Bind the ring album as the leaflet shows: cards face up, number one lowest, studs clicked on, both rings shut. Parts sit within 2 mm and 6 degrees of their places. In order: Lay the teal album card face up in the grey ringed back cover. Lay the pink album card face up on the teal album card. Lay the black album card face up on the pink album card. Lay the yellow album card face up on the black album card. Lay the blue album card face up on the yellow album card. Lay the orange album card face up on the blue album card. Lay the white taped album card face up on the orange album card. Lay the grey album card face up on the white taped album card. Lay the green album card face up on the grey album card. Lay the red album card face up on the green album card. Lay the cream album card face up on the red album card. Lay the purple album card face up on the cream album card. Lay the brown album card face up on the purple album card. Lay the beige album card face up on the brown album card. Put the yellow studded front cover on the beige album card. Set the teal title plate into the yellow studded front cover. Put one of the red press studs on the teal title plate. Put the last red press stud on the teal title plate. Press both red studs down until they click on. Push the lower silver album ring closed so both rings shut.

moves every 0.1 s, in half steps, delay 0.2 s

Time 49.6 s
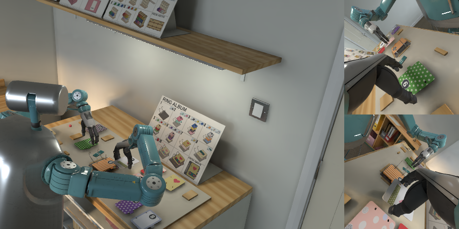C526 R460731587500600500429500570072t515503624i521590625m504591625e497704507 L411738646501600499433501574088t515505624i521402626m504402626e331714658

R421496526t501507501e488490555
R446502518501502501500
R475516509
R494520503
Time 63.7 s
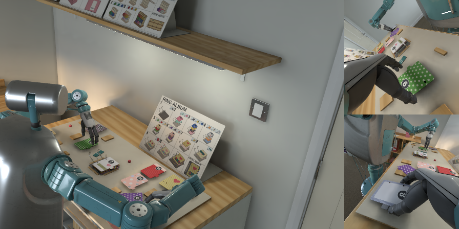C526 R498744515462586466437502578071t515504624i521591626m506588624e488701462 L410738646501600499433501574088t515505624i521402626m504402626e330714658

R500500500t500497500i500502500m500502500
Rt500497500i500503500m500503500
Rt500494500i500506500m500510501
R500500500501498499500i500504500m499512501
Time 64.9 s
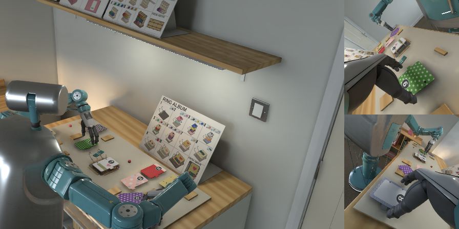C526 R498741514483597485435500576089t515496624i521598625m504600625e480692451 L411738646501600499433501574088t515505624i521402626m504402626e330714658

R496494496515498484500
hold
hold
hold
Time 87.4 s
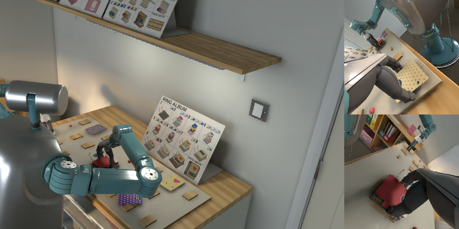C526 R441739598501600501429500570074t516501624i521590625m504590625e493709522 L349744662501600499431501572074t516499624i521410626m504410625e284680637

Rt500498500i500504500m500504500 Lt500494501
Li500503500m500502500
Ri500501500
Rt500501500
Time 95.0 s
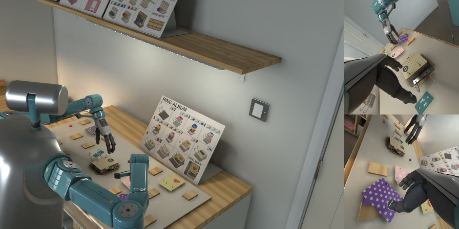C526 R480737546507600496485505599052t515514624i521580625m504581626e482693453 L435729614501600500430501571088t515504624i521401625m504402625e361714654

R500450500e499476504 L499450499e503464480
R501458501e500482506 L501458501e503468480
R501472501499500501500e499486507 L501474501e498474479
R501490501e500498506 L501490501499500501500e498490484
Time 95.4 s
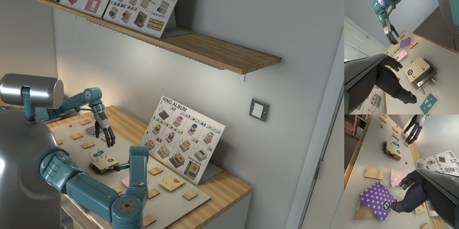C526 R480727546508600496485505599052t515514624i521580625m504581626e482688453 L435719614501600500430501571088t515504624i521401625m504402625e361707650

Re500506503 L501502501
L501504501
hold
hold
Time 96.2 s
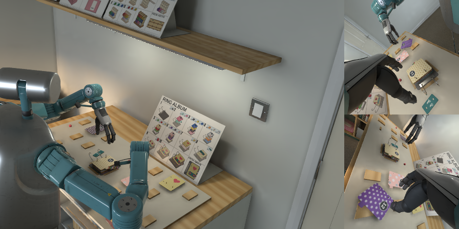C526 R480724546507600496485505599052t515514624i521580625m504581626e481687454 L436716614501600500430501571088t515504624i521401625m504402625e361705648

R483564486500514497500 L469518595500498500500
R491564494500512500500t500494500 L467522602500498500500
R494544497500510500500 L466522604
R499522499 L463522604
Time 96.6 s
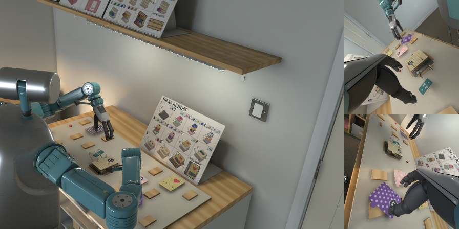C526 R476731542508600495494506600078t515501624i521594625m504594625e478681448 L431719629501600500429501570088t515504624i521401625m504402625e353705650

R500508500 L466520604500498500500
R500502500500502500500 L467520602
L466520604503498500500
L466522604503498500500
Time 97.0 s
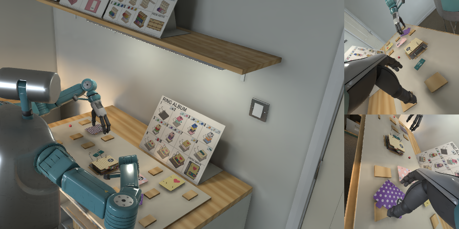C526 R475737541508600495498506600082t515498624i521595625m504595625e478682448 L423724651501600499428502570088t515504624i521401625m504402625e346704652

L467524602501496501500
L470530594
L474538578
L485542547
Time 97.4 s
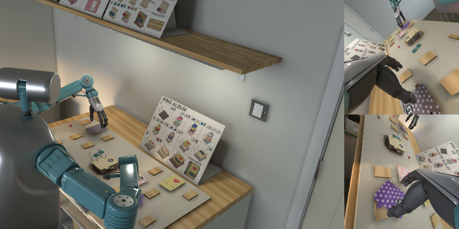C526 R475737541508600495499506600082t515498624i521595625m504595625e478681448 L416729673501600499427502568088t515504624i521401625m504402625e346701653

L495542520503498500500
L500528503
hold
hold
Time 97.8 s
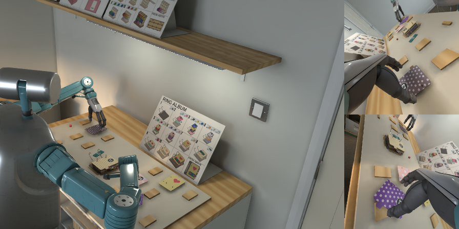C526 R475737541508600494499506600082t515498624i521595625m504595625e478681448 L412737684501600499426501568088t515504624i521401625m504402625e349699653

hold
R503502500
R503508500497500500500
R503518500
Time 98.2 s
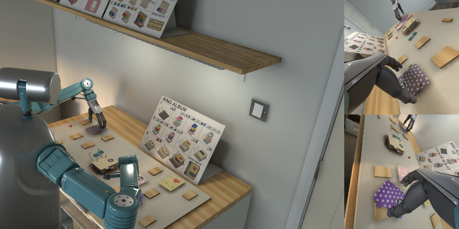C526 R475737541508600495499506600082t515498624i521595625m504595625e478681448 L412738684501600500426501567088t515504624i521401625m504402625e348700653

R504526499
R503524497
R501518499
hold
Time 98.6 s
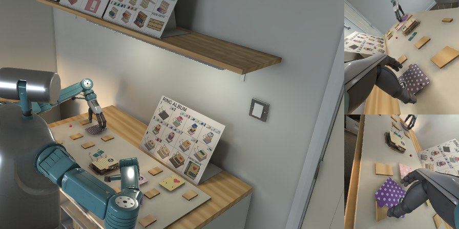C526 R476741541508599493499507600082t515498624i521595625m504595625e478683449 L412738684501600500426501567088t515504624i521401625m504402625e348700653

hold
R500500500
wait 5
R497500500
hold
hold
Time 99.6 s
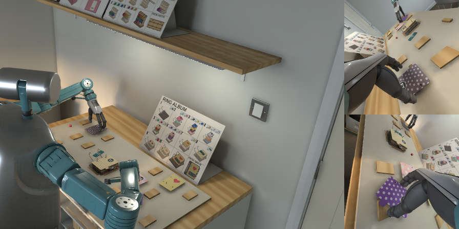C526 R476743541508599493499507600082t515498624i521595625m504595625e478684449 L412738684501600500426501567088t515504624i521401625m504402625e348700653

hold
Rt500506500i500493500m500495500
Rt500511500i500488500m500489500
Rt500512500i500487500m500488500
Rt500506500i500499500m500490500
Rt500506500i500498500m500501499
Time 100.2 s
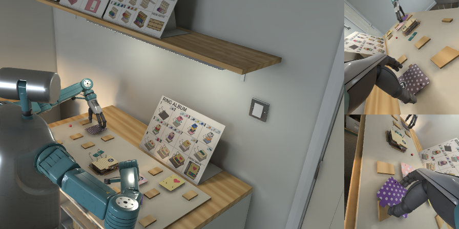C526 R476743541508599493499507600071t515503624i521589625m504590626e478684449 L412738684501600500426501567088t515504624i521401625m504402625e348700653

hold
Rt500508500i500495500m501498499
Rm500496500
Ri500494500
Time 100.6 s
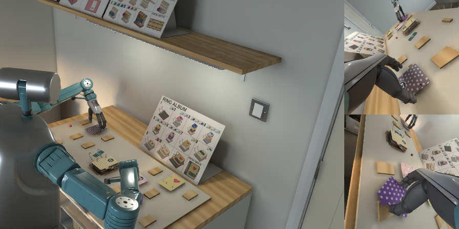C526 R476743541508599493499507600065t515506624i521585625m504588625e478684449 L412738684501600500426501567088t515504624i521401625m504402625e348700653

Rm500497500
R501500499t500507500m500497500
R501498499t501506500i500495500
R501492499t501506500i500495500m500497500
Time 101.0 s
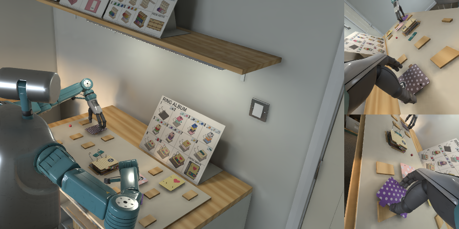C526 R476743541508599494499507600060t515510624i521583625m504586625e478684449 L412738684501600500426501567088t515504624i521401625m504402625e348700653

R500486500t501508500i500494500
R496480507500494500500t501509500
R488476521501484501500t501510499i500493499
R479470536501476504500t501511499i500492499m500496499
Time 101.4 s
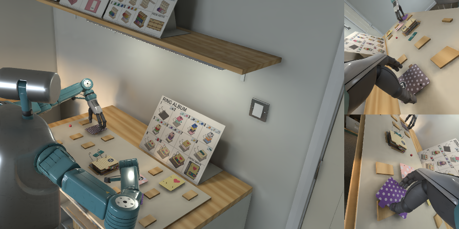C526 R476741541508599493499507600058t515511624i521582626m504585625e478683449 L412738684501600500426501567088t515504624i521401625m504402625e348700653

R471462547501474504500t501512499
R461456560501474504500t501514499i500491500
R454458573500474503500t501515498i500490499
R447470583500474503500e534560625
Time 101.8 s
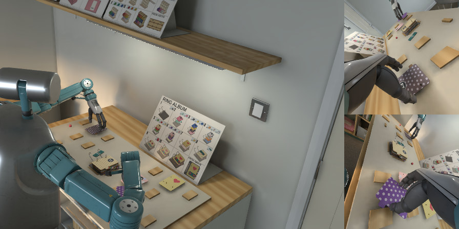C526 R472735547507600495484506599058t515511625i521582625m504585625e481691455 L412738684501600500426501567088t515504624i521401625m504402625e348700653

R444486588500474503500t501517498i499489498m500495499
R443496590503474503500t501518498i499488499m500494500
R442500591503472503500t502519498
R442500591501474504500t502520498i500487499
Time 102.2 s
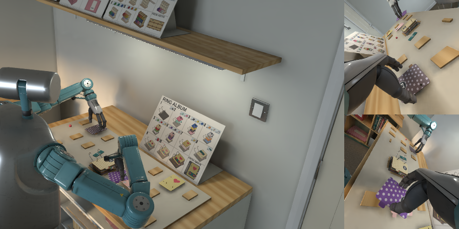C526 R461729564505600496466505594058t515511624i521582625m504585625e488704480 L412738684501600500426501567088t515504624i521401625m504402625e348700653

R443500590501474504500t502519498m500494499
R446504584503474503500i500488499
R453506574503474503500t502518498
R462506558503474503500t502517498i499489499
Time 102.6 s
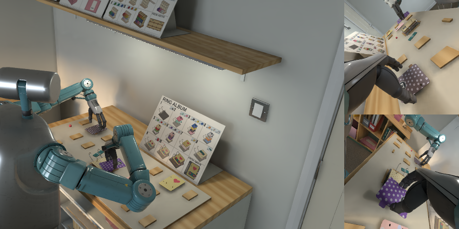C526 R449729583503600498448503586057t514511624i521582626m504585626e487710505 L412738684501600500426501567088t515504624i521401625m504402625e348700653

R474504541503474506500
R483504526501480504500t502516498
R494502511501490501500m500495499
hold
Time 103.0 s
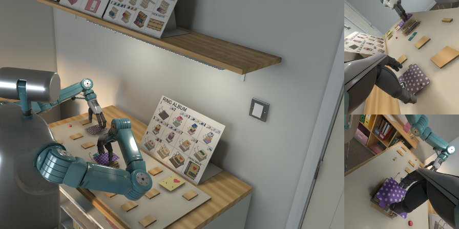C526 R440730596501600499433501574057t515511624i521582626m504585625e483711520 L412738684501600500426501567088t515504624i521401625m504402625e348700653

hold
hold
hold
R500504500501502499500 L501516501
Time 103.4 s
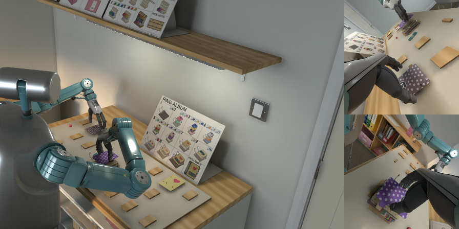C526 R440730597500600500429500571057t515511624i521582626m504585625e482711522 L412738684501600500426501567088t515504624i521401625m504402625e348700653

R501510499 L503532500499500501500
R501514499 L503534500
R500516500 L500522500
R500522500 L500510500
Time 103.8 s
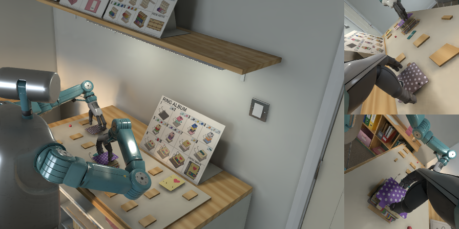C526 R440732597501600500430500572057t515511624i521582626m504585625e482711521 L413742683500600499426501567088t515504624i521401625m504402625e349701652

R500526500 L500504500
R500520500
hold
hold
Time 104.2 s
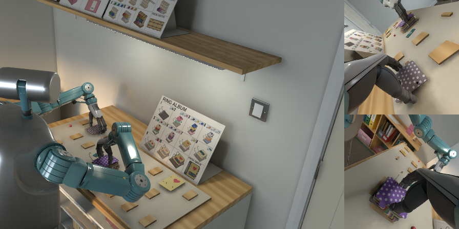C526 R440736597501600500430500572057t515511624i521582626m504585625e482713520 L413744684500600499426501567088t515504624i521401625m504402625e350702652

hold
Rt501513499i500492499m500496499 L500498500t500495500i500506500m500506500
Rt501502501i500501501m500503500 L497498500t500490500i500511500m500511500
Rt500489500i500512500m500511500 Lt500497500i500502500m500501500
R500496500t500484500i500514500m500513500 Li500501500m500501500
R500474500i500514499 L500498500t500499500i500502500m500501500
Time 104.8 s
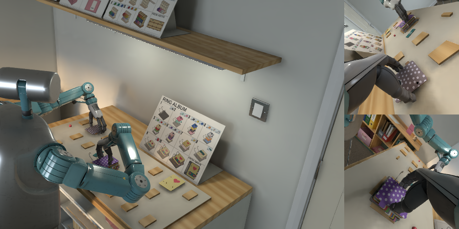C526 R440737597501600501430500572058t515511625i521582626m504585625e481714520 L413744684501600499426501567077t515499625i521407625m504407625e350702652

R504456496i500507499 L500494500t500495500i500505500m500504500
R525466483500502500500 L500482500
R551488465500504500500 L501468496
R573502451500504503500 L508454477501502499500i500503500m500502500
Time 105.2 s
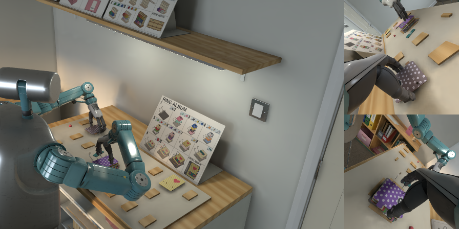C526 R440732597501600501430500571087t515496625i521598626m504598625e482712520 L413744684500600499426501567074t515498625i521409625m504409625e349702652

R583506444500504503500 L515450456e477498506
R587510442 L522460429
R586514444500502500500 L527470412
R584524445500504500500 L531480402497502500500
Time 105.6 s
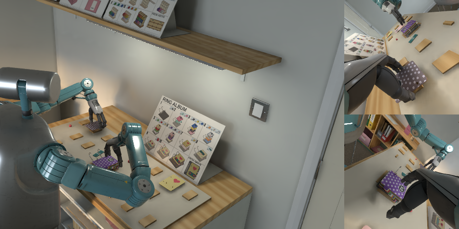C526 R454731588500600501432499574088t515495625i521599625m504598625e486711508 L414735679501600500427501568073t515498624i521410625m504409625e347701653

R579532448 L531486399
R562530460497504500500 L533490398499502499500
R542522471 L531490399
R522512486500502500500 L531492399497502500500
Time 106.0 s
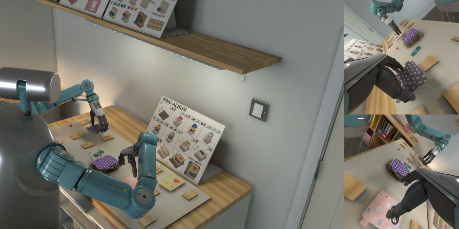C526 R471735576499600502434498575088t515495625i521599625m504598625e488710493 L420730660501600500427501569073t515498624i521410625m504410625e344705652

L533496398
L533498398499502499500
L531500399500502500500
L531502399500502500500
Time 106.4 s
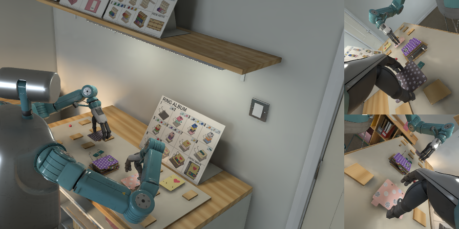C526 R477738573499600501435498576088t515495625i521599625m504598625e487710488 L427729638501600500428501569073t515498624i521410625m504410625e347709650

L533502398e544508484
L533502398499502499500
L533500401499502499500
L527500415
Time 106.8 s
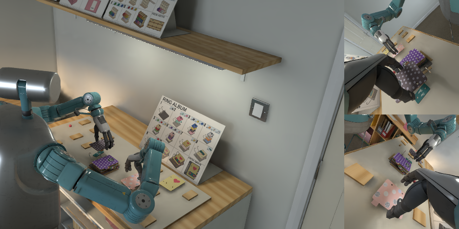C526 R477738573499600501435499576088t515495625i521599625m504598625e487710488 L434729617500600500429500570073t515498624i521410625m504410625e355712646

L522502435499502499500
L512512465
L504520487
L499516499500500500500
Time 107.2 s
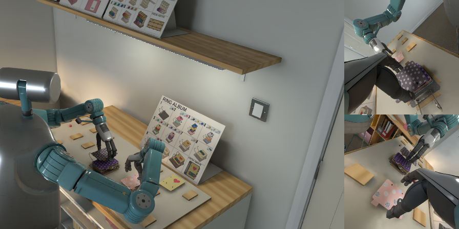C526 R477738573499600501435499576088t515495625i521599625m504598625e487710488 L440729599501600500429501571073t515498624i521410625m504410625e365713642

hold
L500502500
hold
hold
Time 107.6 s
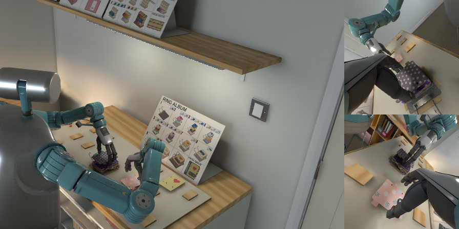C526 R477738573499600501435499576088t515495625i521599625m504598625e487710488 L440732598501600499430501571073t515498624i521410625m504410625e365715641

R503516497 L503500500
R506532497 L504500499501500499500
R504534499 L504504499t501495501
R500524500 L501508499
R500512500499500499500 L500514500
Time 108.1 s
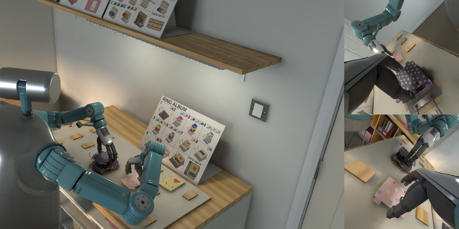C526 R477742572499600501435499576088t515495625i521599625m504598625e487711488 L441732597502600500430501571073t515498624i521410625m504410625e365715641

R500504500 L500516500
L500516500
L500516500
hold
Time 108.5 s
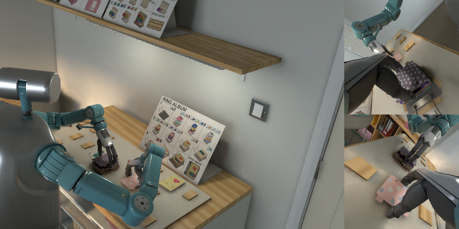C526 R477745572500600500435499576088t515495625i521599625m504598625e486712487 L441735597502600500430501571073t516498625i521410625m504409625e365716640

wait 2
Rt500502500i500497500m500497500 L500500500t500497500
R499498501501502501500t500508500i500491500m500491500 Lt500499500i500501500m500501500
Rt500507500i500496500m500499500 Lt500501500i500499500m500499500
R500500500t500504500i500497500m500499500 L500496500t500501500i500498500m500498500
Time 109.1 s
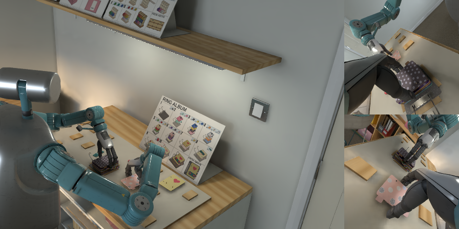C526 R477745572500600500435499576087t515496625i521598625m504598625e486712487 L441737597502600500430501571073t516498625i521410625m504409625e364717640

Rt500499500i500497500m500498500 L500474500t500502500i500498500m500497500
R500496500t500503500i500495500m500495500 L497452506500498500500t500502500i500497500m500497500
R500482500m500495500 L478460526501494501500t500505500i500493500m500494500
R497468503t501500500i500499500m501500500 L455482551501488501500
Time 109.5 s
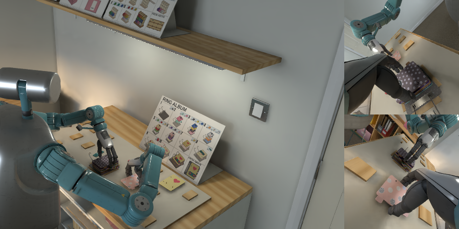C526 R477744572499600501436499576076t515502625i521592625m504594625e486712487 L441735597502600500430501571077t515500625i521408625m504408626e365716640

R478462514500498500500t500502500i500497500 L437494576500484500500
R455462529500496500500 L429496584499484501500
R437462542500494500500t500505500i500496500m500498500e506492551 L425496589499484501500
R426460550 L426496590500484503500
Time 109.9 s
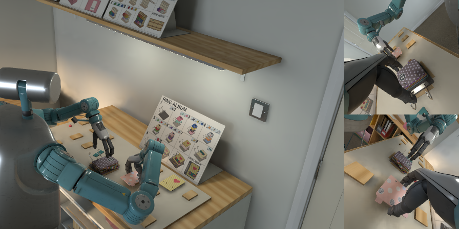C526 R476739574499600501435498576074t515501625i521590625m505591625e487711489 L433729607502600501424501565088t515505625i522401625m504402626e356714645

R419468555500496500500 L426496590500484503500
R416480558500496500500 L430496586500484503500
R416488558500496500500 L444498569500484500500
R417492556500496500500 L461500549500486500500
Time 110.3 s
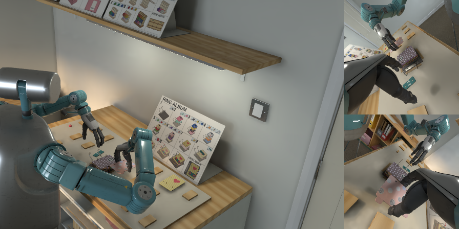C526 R461731583499600501433499574073t515501624i521589625m505590625e488710502 L417728625501600500417500556088t515505625i522401625m504402626e335711650

R430494549501496501500 L479500524
R445498539501496501500
R468510522
R487518507
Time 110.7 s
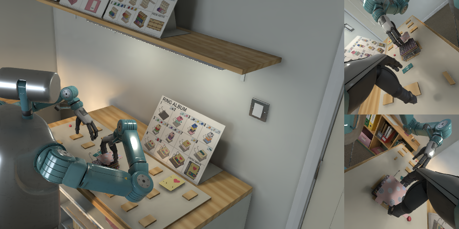C526 R444730595499600500431499572073t515501624i521589625m505590625e484710518 L408728636501600500412501548088t515505625i522401625m504402626e323708650

R500516500
L500500500500498500500
hold
hold
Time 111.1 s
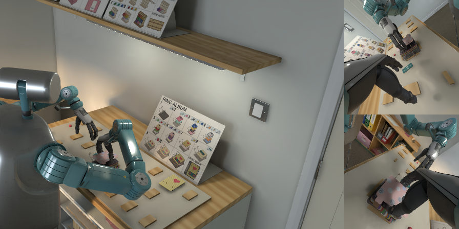C526 R440732598499600501430499571073t515501624i521589625m505590625e482712521 L408728636500600500413500548088t515505625i522401625m504402626e323708650

hold
R500506500500500497500
R500512500501502496500
R499514501
R500516500
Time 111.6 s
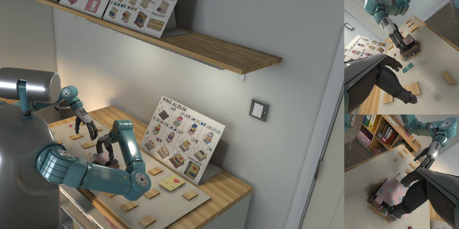C526 R440733598500600501430499571073t515501624i521589625m505590625e482712520 L408728636500600500412500548088t515505625i522401625m504402626e323708650

R500514500
R500512500
hold
R500504500
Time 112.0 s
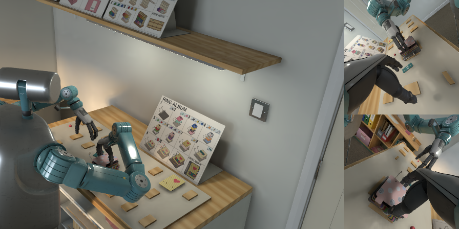C526 R440736598501600502430499572073t515501624i521589625m505590625e482714520 L408728636500600500412500548088t515505625i522401625m504402626e323708650

hold
hold
hold
Rt500502500i500498500m500499500
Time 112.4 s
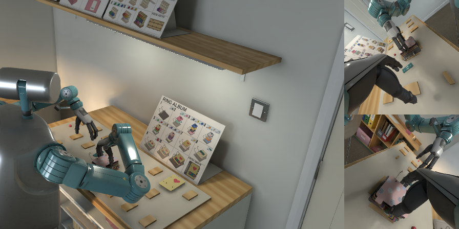C526 R440737598501600502431499572074t515501624i521589625m505590625e481714519 L408728636500600500412500548088t515505625i522401625m504402626e323708650

Rt500499500i500499500m500499500
Ri500501500m500501500
Rt500499500i500502500m500502500
Rt500498500i500503500m500503500
Rt500497500i500503500m500504500
Rt500495500i500508500m500507500
Rt500497500
